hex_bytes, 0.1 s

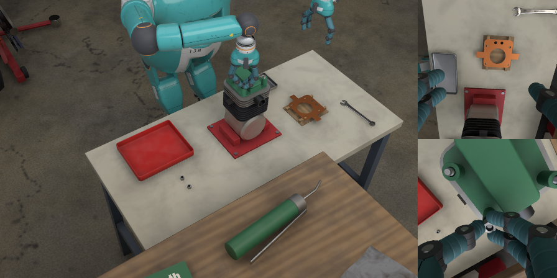R 108 1075 1197, 0 100 1, 100 0 2, 0, tips 0 -10 145, 12 7 146, -12 7 146. L 380 1035 1418, 0 100 -1, 55 -1 -83, 95, tips 0 56 145, 12 -56 147, -12 -56 147. Base. Camera 1374, 0 75 66, 100 1 0

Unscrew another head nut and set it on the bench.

7EF80380A7FB80D548FFF800800800800800800800800800800800800800800800400800800800800800800800800800800800800
